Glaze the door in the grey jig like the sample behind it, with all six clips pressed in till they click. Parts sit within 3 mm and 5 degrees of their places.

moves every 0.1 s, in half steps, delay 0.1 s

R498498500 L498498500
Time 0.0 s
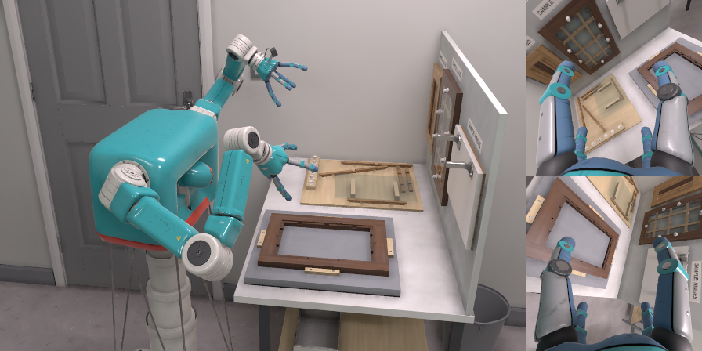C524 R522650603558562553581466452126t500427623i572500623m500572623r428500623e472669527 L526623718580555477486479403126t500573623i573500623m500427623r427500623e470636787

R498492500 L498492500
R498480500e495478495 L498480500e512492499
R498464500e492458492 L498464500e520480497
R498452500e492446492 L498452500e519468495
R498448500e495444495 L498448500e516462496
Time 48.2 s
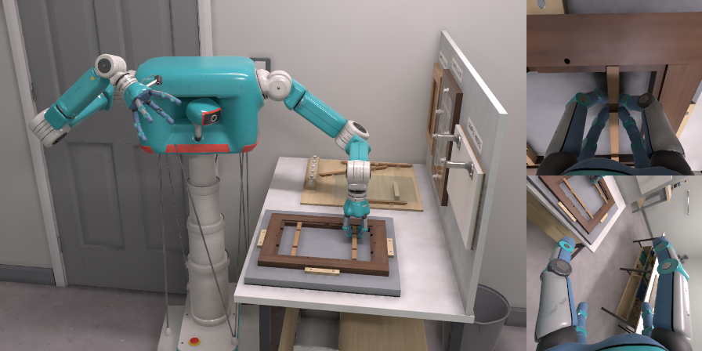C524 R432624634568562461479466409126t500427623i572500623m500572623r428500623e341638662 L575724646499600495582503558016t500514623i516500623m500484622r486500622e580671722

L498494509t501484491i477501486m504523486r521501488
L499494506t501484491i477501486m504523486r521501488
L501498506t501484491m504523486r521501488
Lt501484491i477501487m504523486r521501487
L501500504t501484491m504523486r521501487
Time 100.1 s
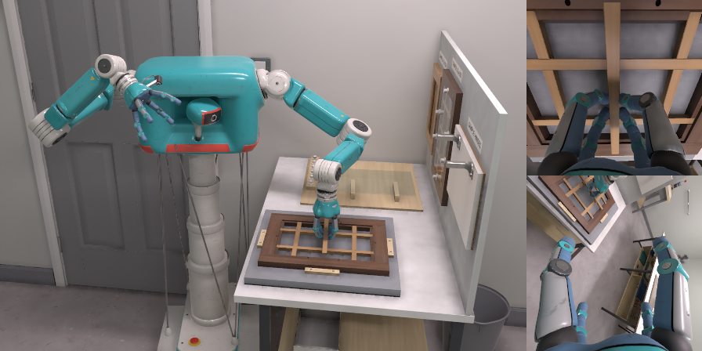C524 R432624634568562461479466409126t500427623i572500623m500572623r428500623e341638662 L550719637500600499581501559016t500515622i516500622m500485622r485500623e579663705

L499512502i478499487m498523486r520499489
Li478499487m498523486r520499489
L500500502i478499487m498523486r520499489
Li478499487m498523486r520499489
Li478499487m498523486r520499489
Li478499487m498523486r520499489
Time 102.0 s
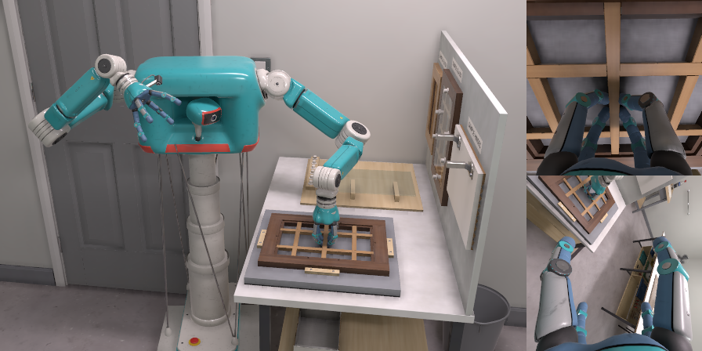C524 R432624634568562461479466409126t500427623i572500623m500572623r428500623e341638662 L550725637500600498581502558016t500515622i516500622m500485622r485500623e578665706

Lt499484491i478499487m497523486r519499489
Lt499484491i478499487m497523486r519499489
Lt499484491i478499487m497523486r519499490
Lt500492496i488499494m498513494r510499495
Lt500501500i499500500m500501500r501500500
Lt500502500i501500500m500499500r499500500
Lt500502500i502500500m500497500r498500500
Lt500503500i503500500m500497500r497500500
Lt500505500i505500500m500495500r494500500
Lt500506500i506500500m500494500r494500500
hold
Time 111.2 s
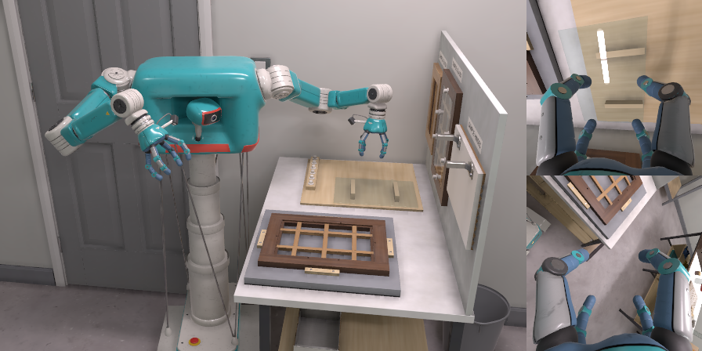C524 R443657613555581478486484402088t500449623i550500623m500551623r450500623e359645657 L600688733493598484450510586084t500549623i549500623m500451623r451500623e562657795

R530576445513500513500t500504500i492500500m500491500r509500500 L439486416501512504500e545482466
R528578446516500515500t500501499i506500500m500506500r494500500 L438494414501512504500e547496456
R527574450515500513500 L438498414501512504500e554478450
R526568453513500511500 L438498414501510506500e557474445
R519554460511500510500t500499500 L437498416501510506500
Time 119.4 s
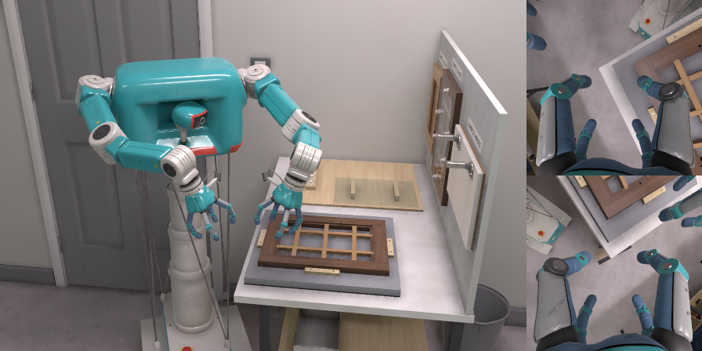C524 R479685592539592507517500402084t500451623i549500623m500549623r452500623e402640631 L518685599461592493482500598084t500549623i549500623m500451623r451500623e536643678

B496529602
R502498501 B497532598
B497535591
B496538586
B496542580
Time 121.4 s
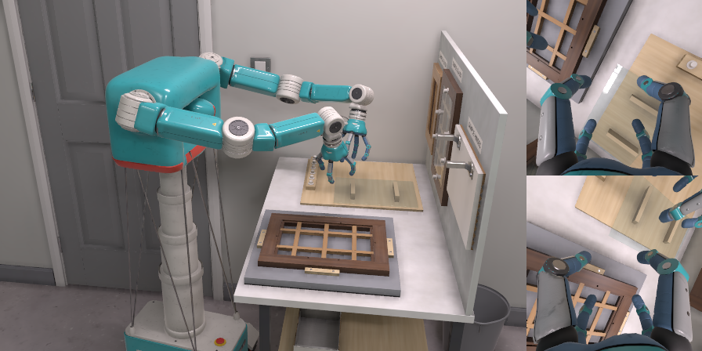C524 R564685685517592536591500458084t500451623i549500623m500549623r452500623e486640642 L580685720484592464409500542084t500549623i549500623m500451623r451500623e528643777

L497496497
R495496497
hold
hold
R500496508
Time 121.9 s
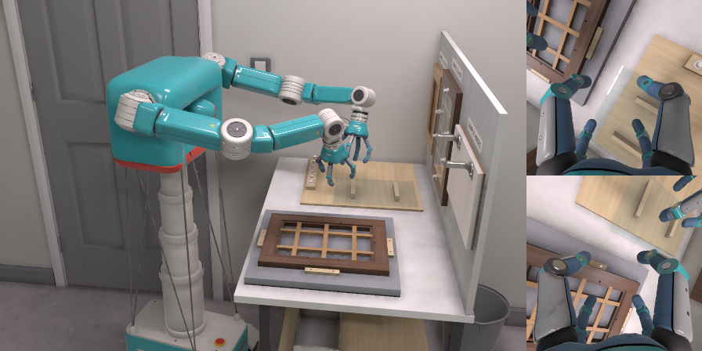C524 R562685680518592536589500455084t500451623i549500623m500549623r452500623e483640640 L580685714482592465411500545084t500549623i549500623m500451623r451500623e529643774

hold
hold
R500500490 L498496490
hold
hold
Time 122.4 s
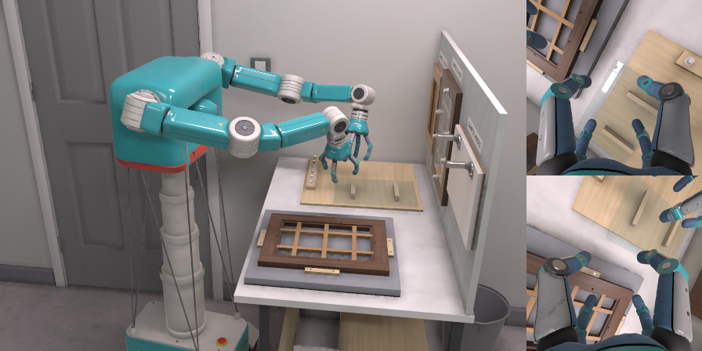C524 R564685682517592536590500456084t500451623i549500623m500549623r452500623e485640641 L582686717482592464410500544084t500549623i549500623m500451623r451500623e530643775

R499496504 L499498506498500500500 B502500503
B510500507
B518501522
R503502495 L501500498 B525504554
R501494522 B532507535
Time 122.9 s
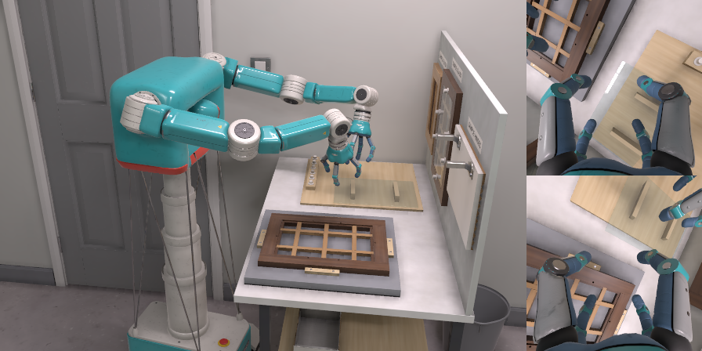C524 R572685689515591538593500464084t500451623i549500623m500549623r452500623e501640644 L586685726486592463407500536084t500549623i549500623m500451623r451500623e530643782

L501500498500500500500 B535509531
B532509531
L499496502 B526511520
R495496505 L495496505 B515512502
hold
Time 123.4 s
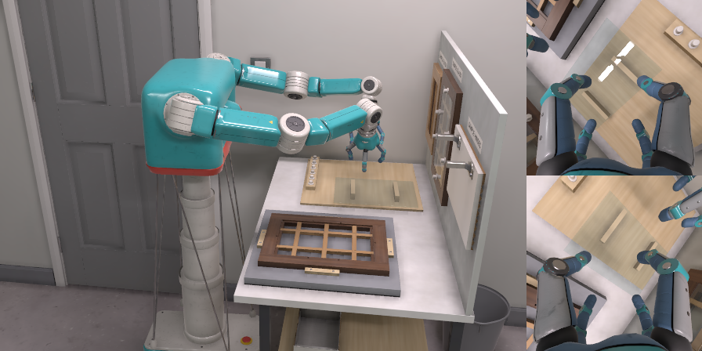C524 R592686713507592539598500481084t500451623i549500623m500549623r452500623e526640652 L600686751492592461402500519084t500549623i549500623m500451623r451500623e535643793

R493494489500502500500
hold
hold
hold
hold
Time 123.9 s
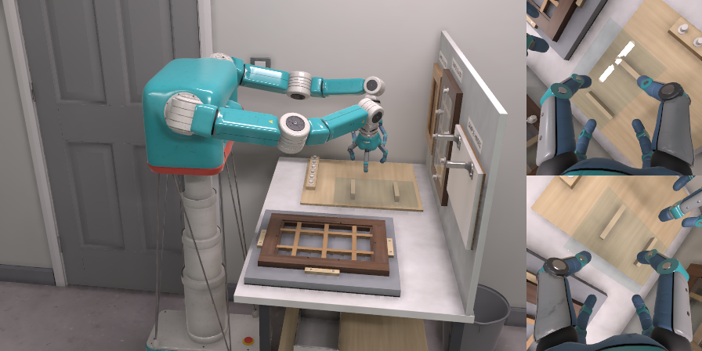C524 R592685707509592538597500477084t500451623i549500623m500549623r452500623e524640650 L601686745491592461403500523084t500549623i549500623m500451623r451500623e537643790

hold
hold
hold
hold
R498500500 L498500499 B500500500
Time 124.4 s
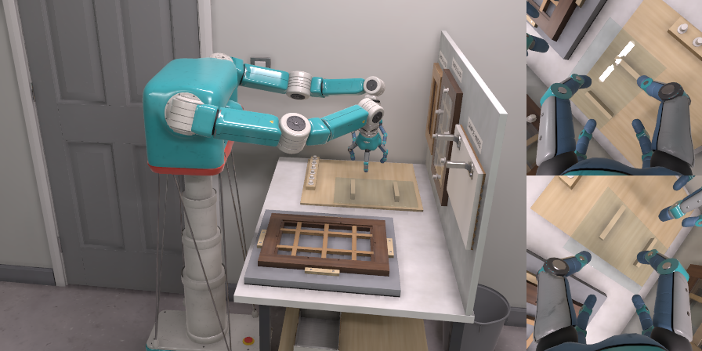C524 R592685707509592539597500477084t500451623i549500623m500549623r452500623e524640650 L600685745491592461402500522084t500549623i549500623m500451623r451500623e537643791

R496510501e498522507 L498510500e499520494
R496526501e496546509 L499526502e498540492
R500544498e496558509 L498542499e498554492
R500548500e498556509 L500548500e498556492
R498542500e498552507 L498542500e499552494
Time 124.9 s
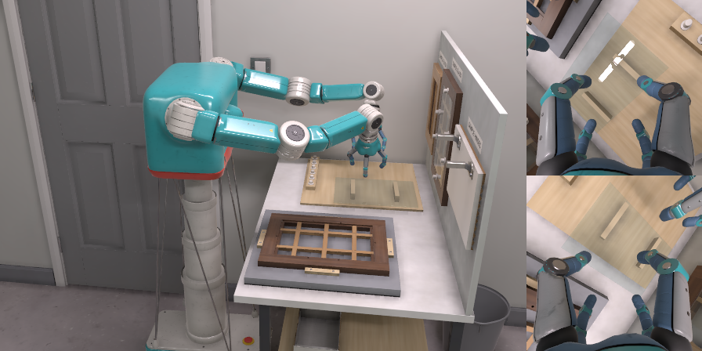C524 R592693707509592539597500477084t500451623i549500623m500549623r452500623e524651652 L600693745491592461402500522084t500549623i549500623m500451623r451500623e536653789

R498534499e499548504 L498534499e501546496
R498536499e499548502 L498534499e501546496
R498538500e499548502 L498536499e501546496
R498532500e501546504 L498534500e501544498
R498530500e501546504 L498532500e501544498
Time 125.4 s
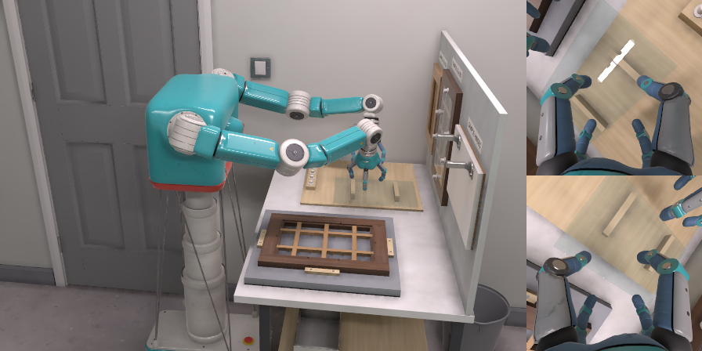C524 R592703707509592539597500477084t500451623i549500623m500549623r452500623e523662652 L600703745491592461403500522084t500549623i549500623m500451623r451500623e536663788

R498534500e499548504 L498532500e501548498
R498526500e501548504 L498524500e501546498
R498510500e501534506 L498510500e501532498
Le501512496
hold
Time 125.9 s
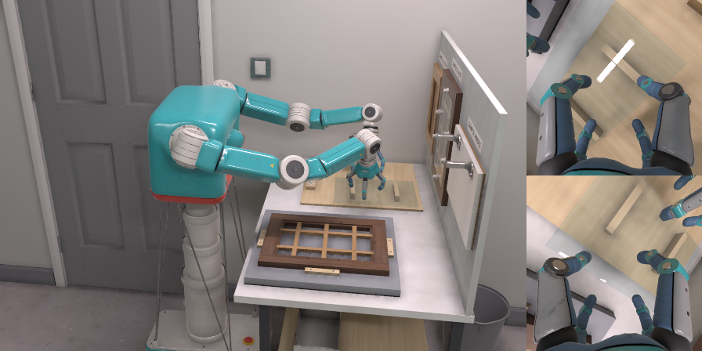C524 R592711707509592539597500477084t500451623i549500623m500549623r452500623e524674654 L601711745491592461403500522084t500549623i549500623m500451623r451500623e537675787

hold
hold
R484510510500492500500 L482506504500494498500
R469520518500486500500 L465514508497488497500
R470534520500488500500 L464528511498488499500
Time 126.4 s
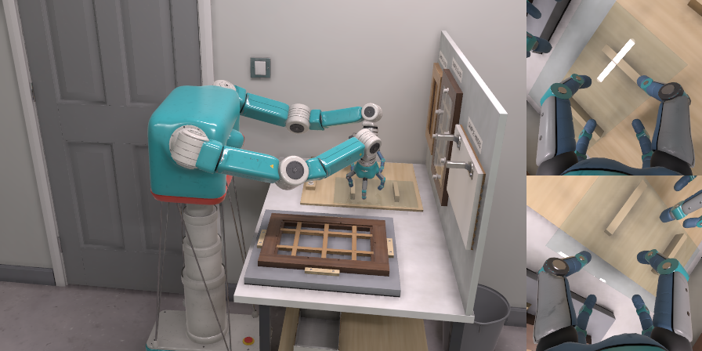C524 R590712709507592539598500481084t500451623i549500623m500549623r452500623e523676654 L598712745493592461402501519084t500549623i549500623m500451623r451500623e534682791

R481542515500492500500 L477538506498492499500
R491540506 L489536498
R497528503500498500500 L494528499
R497518505 L495516497
R499510506 L496510493
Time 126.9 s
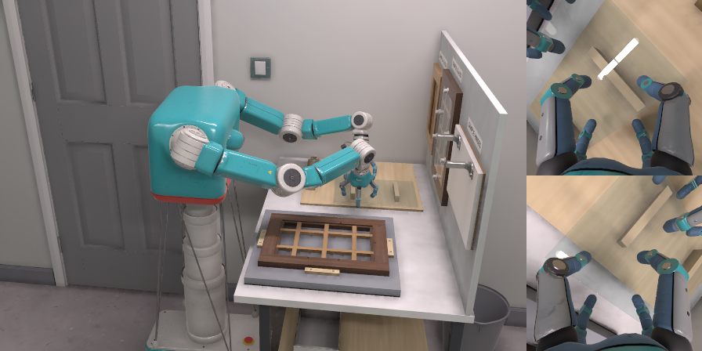C524 R586722712505592539599500486084t500451623i549500623m500549623r452500623e521680655 L594721746496591459401502514084t500549623i549500623m500451623r451500623e530689794

R500504510 L497504488
R501500512 L497502486
R499500515 L496502484
R499500515 L496502484
Lm500500501
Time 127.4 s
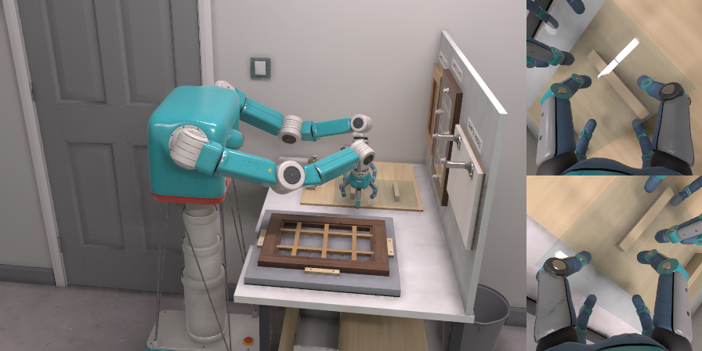C524 R587723714506592539599500486085t500451623i549500623m500549623r451500623e521679658 L594721744496591459401502514084t500549623i549500623m500451623r451500623e530689792

R499498504 Lr502500500
Lt500499500r503500500
Rm500499501r504500500 L499502496500500502500r504500501
Rr504500501
Rr505500501 Lr506500501
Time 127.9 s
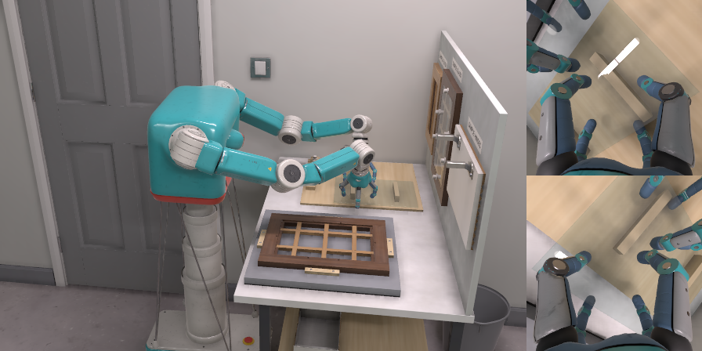C524 R587723715506592539599500486085t500451623i549500623m500549623r449500623e521679659 L594721743496591459401502514084t500549623i549500623m500452623r448500623e530689792

Lr506500500
Rr506500500 Lr507500500e505490511
Rr507500500 Lr507500500e508480525
Lr508500500e508474527
Rr507500500 Le508472525
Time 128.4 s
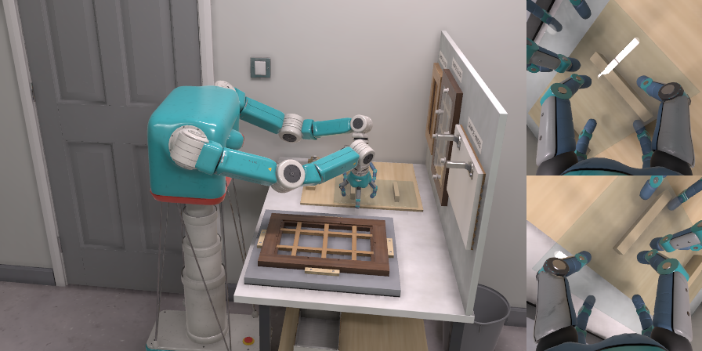C524 R587723715506592539599500486085t500451623i549500623m500549623r449500623e521679658 L594721743496591459401503514084t500548623i549500623m500452623r449500623e531686796

Rr508500500 Lr509500500e509470522
L495504497t500501500m500499501e509470520
Rr509500500 Le509468519
R499492502 L495496497r510500500
R499478502 L497484497
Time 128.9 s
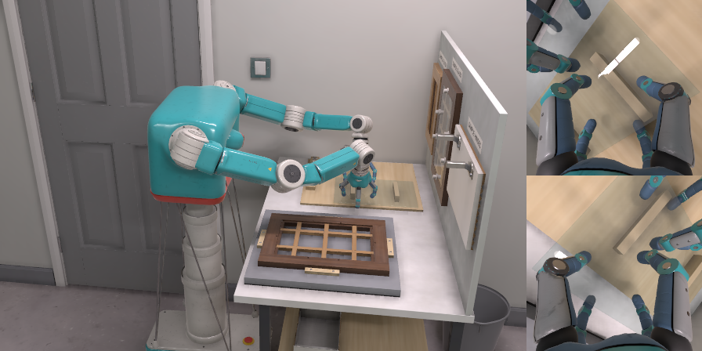C524 R587723715506592539599500486085t500451623i549500623m500549623r449500623e521679658 L594721743497591459401503514084t500549623i549500623m500451623r449500623e533678802

R495460495m500499500r510500500 L493466489r511500499
R486446483 L485448479t500499500i498500500m500502500r507500500e509476502
R473448465 L474448459t500494500i491500500m500509499r511500500
R465458447m500500499r511500499 L465462441502500500500t500489499i484500498m500516498r517500499
R457474434500498502500 L458476428t500488499i484500498m500517498r519500499
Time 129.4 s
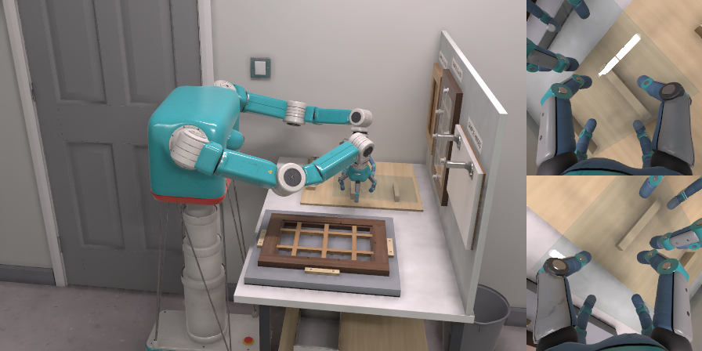C524 R584714711506592539599500486084t500451623i549500623m500548623r450500623e521681653 L591713739495591459401501514083t500549623i547500623m500452624r449500623e534675802

R452484429 L455484422500500500500t500493500i493500499m500507499r514500499
R453490431500500502500m500501500r510500500 L453492423500500500500t500499500i502500500m500498500r510500499
R453492431e474532434 L453494423t500503501i508500501m500493501r506500500
R454492429500500502500e475518422 L452494421500500500500t500504501i509500501m500491501r504500500
R452492429500498502500e477506413 L454494421t500505501i507500501m500492501r503500500
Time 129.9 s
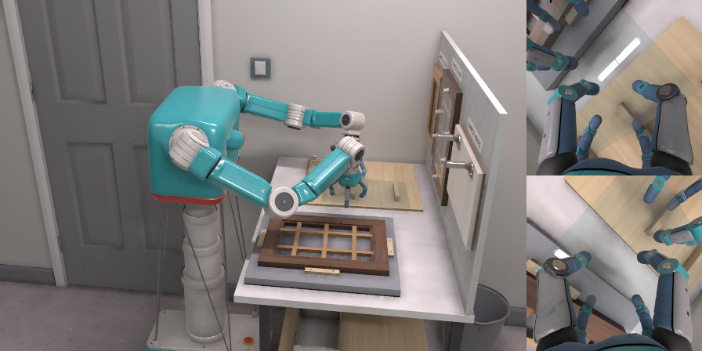C524 R572711690504592540599502486084t500451623i549500623m500549623r451500623e513692630 L578710718494591459401499514066t500541623i538500622m500462622r450500623e535677793

R452494429500498502500e476496407 L453494423502500501500i505500501m500494501r503500500
R452494429r510500500e471488406 L453494423t500505500i504500500m500495500
R454492429500500502500e466482409 L453492423i503500500r504500500
R452492429501500504500r509500500e461490423 L453494423500500500500i503500500m500497500
R452494429t500501501r508500500e457498432 L455494424
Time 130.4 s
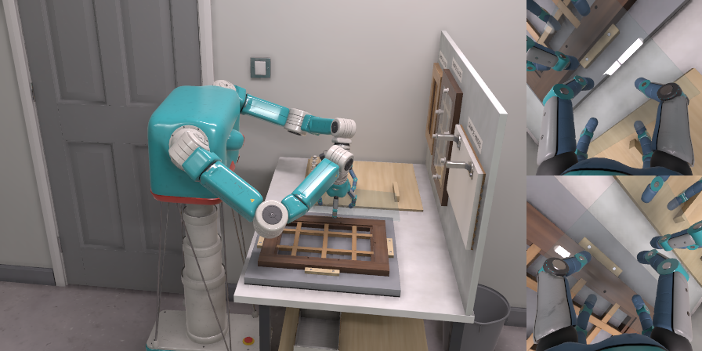C524 R560711670502592540599504486084t500451623i549500623m500549623r453500623e504691606 L566710698492591460401497514079t500546623i545500623m500454623r446500623e536678780

R454494429500498502500e454488429 L455494424500500500500t500502500
R454492429e450480430 L453492425m500499500r505500500
R452492429r507500500e446486437 L453492425500500500500
R452494429500500502500 L453494425i501500500
R454496429 L455494424500500500500
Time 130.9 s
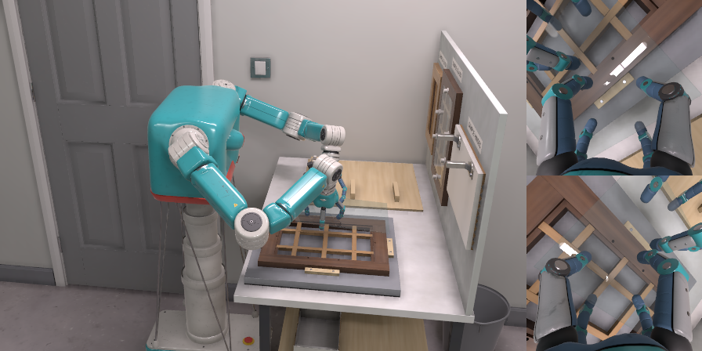C524 R547711651500591541599506486084t500451624i549500623m500549623r452500623e490688589 L554710678490591460401495514082t500548623i547500623m500453623r444500623e534677765

R454494429 L455494424500500500500
R452494429499498502500t500500499 L454496427500500502500r507500500
R456496437r507500499 L457496434t500498501i497500500m500502500r510500501
R464500445 L466500442t500498500i496500500m500504500r511500501
R474504459 L476506459
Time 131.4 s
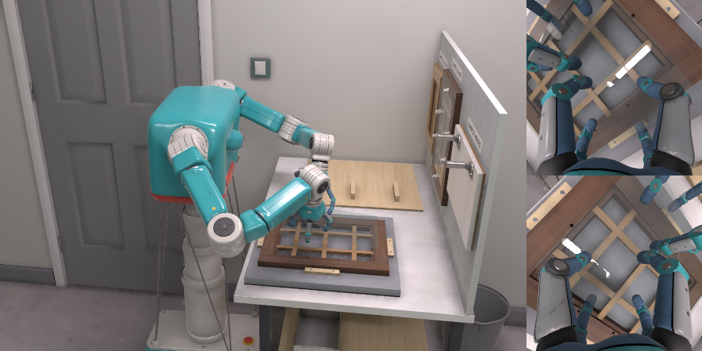C524 R537711634498591541599508486084t500452623i549500623m500549623r452500623e477686580 L543710661488591460401494514082t500548623i547500623m500453623r444500623e529675751

R482508476 L484510475t500498500
R491508490r506500500 L491508488m500501500
Lt500499500i501500500m500499500r508500500
Rt500500501 L498500499t500501500i502500500m500498500
R499496502 Lm500497500r507500500
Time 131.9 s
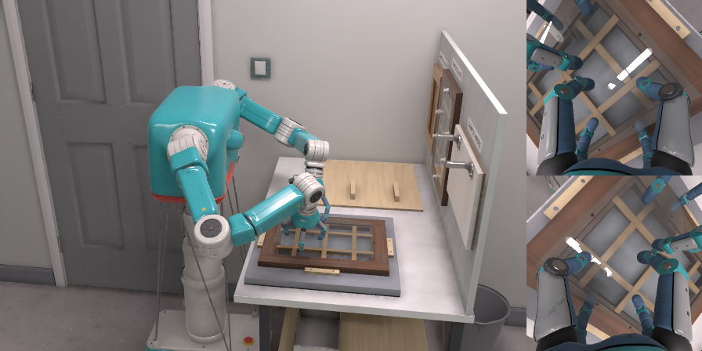C524 R533713627498591541599508487084t500451623i549500623m500549623r452500623e471685577 L539712654488591460401494514078t500547623i544500623m500456623r445500623e526675745

L498498500500500500500i502500500r507500500
Li502500500m500498500
Lr506500500
R498496500502498500500 L498496499502498500500i502500500e502490501
R496500499504496499500 L493498498504496499500m500499500e503486495
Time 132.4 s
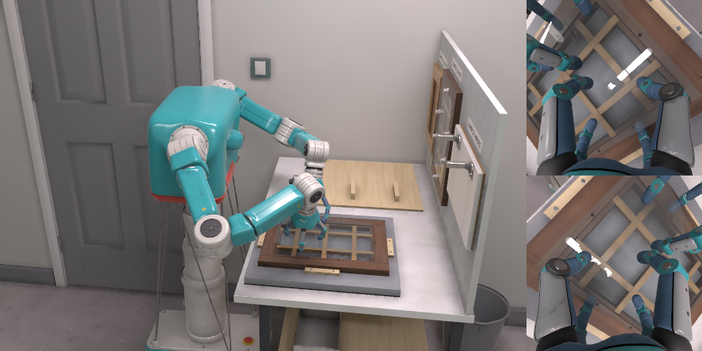C524 R533714627498591541599508487084t500451623i549500623m500549623r451500623e471685577 L539712654488591460401493514081t500548623i546500623m500453623r444500623e527674745

R496502499 L493498498t500501500e505484495
R498502500 L498500499e505486497
R500502502 L502502500
R500506502 L500504500t500500501i499500500m500501500r508500501
R500506502t500499499 L498506500t500499500i497500500m500502500r509500501
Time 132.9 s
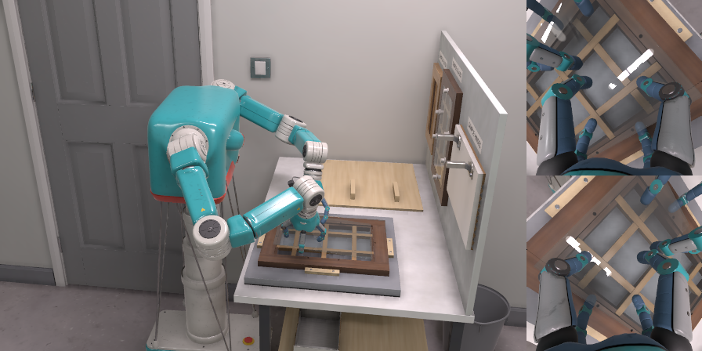C524 R533715627497591542599508488084t500452624i549500623m500549623r451500623e470686577 L539713654489592461401493512082t500548623i547500623m500452623r444500623e527672745

R500504502 L500504500502500500500t500498500i496500500m500503500r511500501
R502500501 L504500499t500496500i493500500m500506500r514500501
R504496501 L506498499t500496500m500506500e502490500
R504494501t500501500 Lt500498500i498500500m500502500r511500500e504488499
R503494503 L504496501i502500500m500499500r509500500
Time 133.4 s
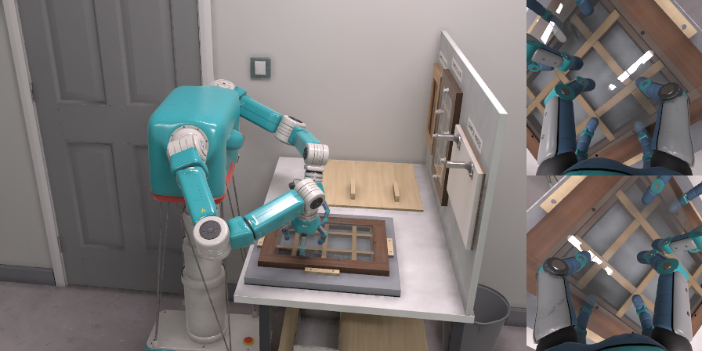C524 R534717627497591542599508488085t500451623i549500623m500549623r451500623e470686577 L539715653489592462401493512075t500546623i541500623m500458623r446500623e527671744

Lt500501500i504500500m500496500r507500500
R500494502 Li504500500
Lt500501500i503500500m500496500r506500500
Lt500501500i503500500
Rt500499500 Lr506500500
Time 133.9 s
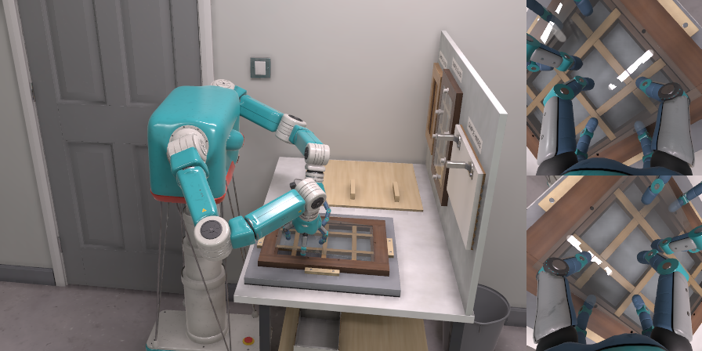C524 R534717627497591542599508488084t500451623i549500623m500549623r451500623e470686577 L540715654489592462401493512079t500547623i545500623m500454623r445500623e527671744

R500494500504500499500t500491500i509500500m500509500r498500501 L500496500498500499500t500503500i503500500m500497500r504500500
R500494500508500498500t500486500i514500500m500514500r490500501 L500494502492500500500t500508501i509500500m500492500r499500501
R500492498510498498500r488500501 L501494506490500500500t500514501i514500500m500486500r494500501
R499492496508498498500t500493500r488500500 L502492508492500500500t500513500i515500500m500486500r493500500
R499494494506500499500r488500499 L501494506r492500499
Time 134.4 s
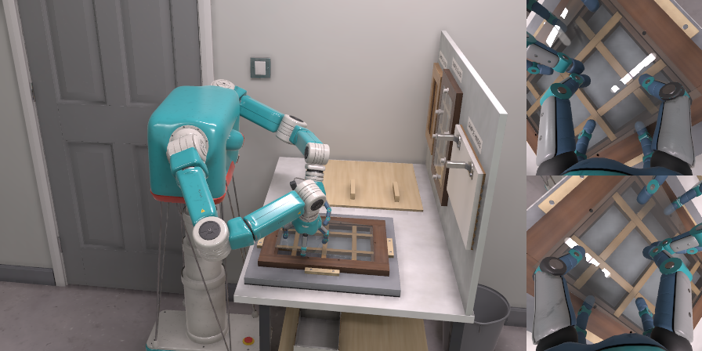C524 R534716627498589546599508489107t500440623i560500623m500560623r446500624e469687577 L540714654488590457401493512094t500554624i553500624m500447624r444500623e528672747

R499496494r487500498 L501496504498500500500i508500499r490500499
R499496494i503500500r485500497 L499496504i506500499r489500499
R498498492r484500497 L499496506i506500498r488500498
R496498493i503500500r483500496 L500496508i506500498r486500497
R496498493r484500496 L500496508r487500497
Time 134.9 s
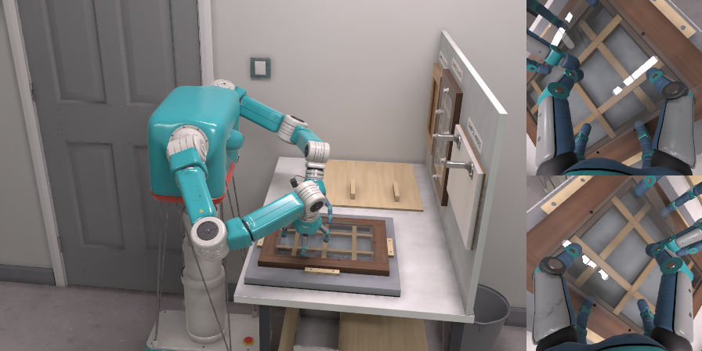C524 R534714626499587549599507489112t500437623i564500623m500562623r441500625e468687577 L540713655488589455401493512112t500562623i563500623m500438623r441500624e529673749

R496498491 L501496506r489500497
R498498490i499500500r489500496 L502496508i499500501r493500498
R498496490 L500494508i497500501
R498490490i498500500r495500497 L500488508r499500499
R496476493498500500500i499500500r502500500 L499474506502500500500r504500501
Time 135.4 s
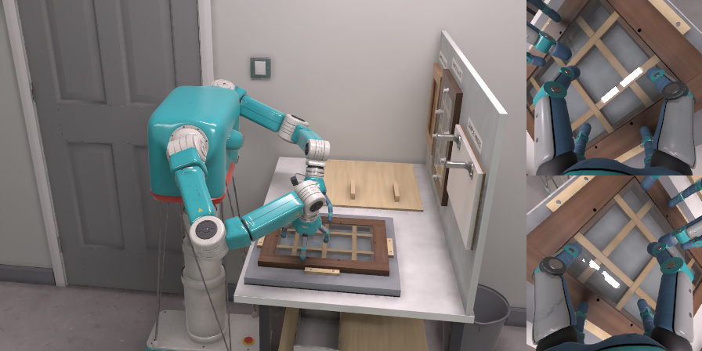C524 R534714623498587549599508489112t500437623i564500623m500562623r428500621e468685576 L541712657488589455401493512112t500563623i564500623m500438623r430500621e530673751

R498460499494500501500r508500502 L499460502506500499500r507500502
R499456504492500502500r509500503 L499456496508500498500
R500462508490500502500 L498462492510500500500r505500501
R498472509e513472493 L498474492
Re502472489 L497486497504500499500
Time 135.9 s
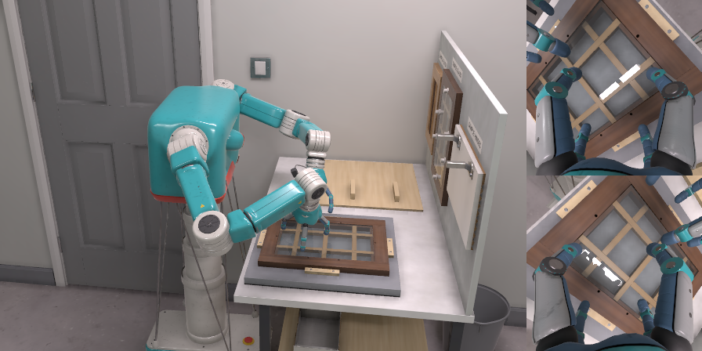C524 R534705624497590543599509489112t500437623i563500623m500562623r436500623e472679575 L541703657489591461401493512112t500563623i563500623m500438623r436500623e530666747

R498494500r501500500
L498496500
R500496500500500498500
hold
hold
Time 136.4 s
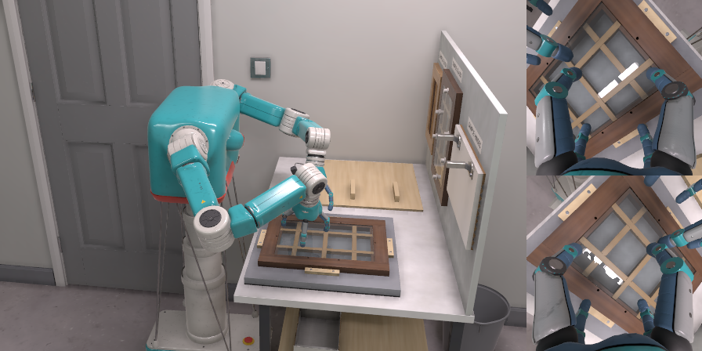C524 R534704624497590543599508489112t500437623i563500623m500562623r437500623e471677574 L540702657489592462401493512112t500563623i563500623m500438623r437500623e530665747

hold
R498494500 L500494500
R498484500e500480498 L500484500e500484502
R498468500e500462498 L498468500e499470502
R498456500e500452498 L498456500e496460501
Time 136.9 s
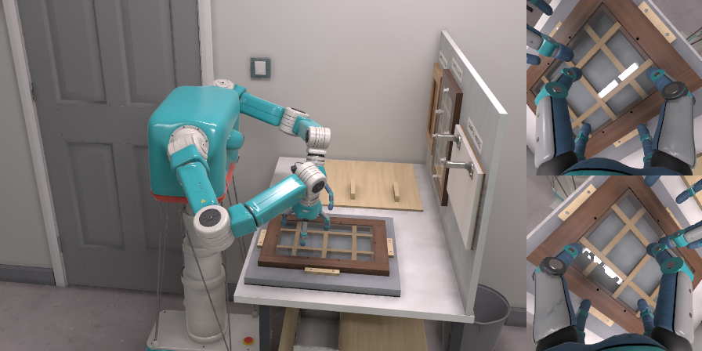C524 R534703624497590543599508489112t500437623i563500623m500562623r437500623e471675574 L541701657489592462401493512112t500563623i563500623m500438623r437500623e530664747

R498448500e500450498 L498448500e498456499
R498456500e500456500 L498454499e498460500
R498464500e498462500 L498464499e498466500
R498466500e498464500 L498468500e498468500
R500462500e500462500 L498462500e499464502
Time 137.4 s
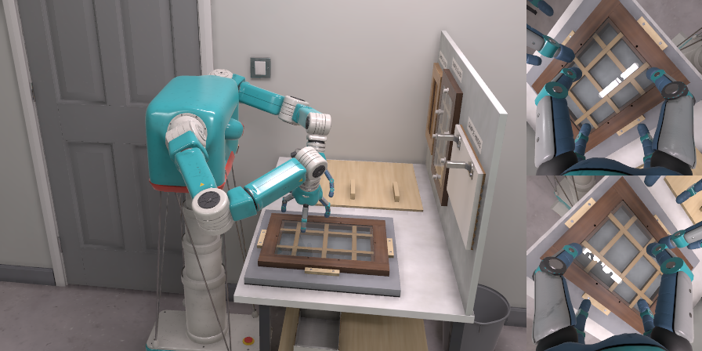C524 R534690624498590543599508489112t500437623i563500623m500562623r437500623e471661573 L540689656489592462401493512112t500563623i563500623m500437623r437500623e530651747

R500464500e500464502 L498464500e498466500
R498462500e498464500 L498462500e498466500
R498462500e498464500 L498462500e498466500
R498462500e500462500 L498460500e498464500
R498464500e498464500 L498464500e498466500
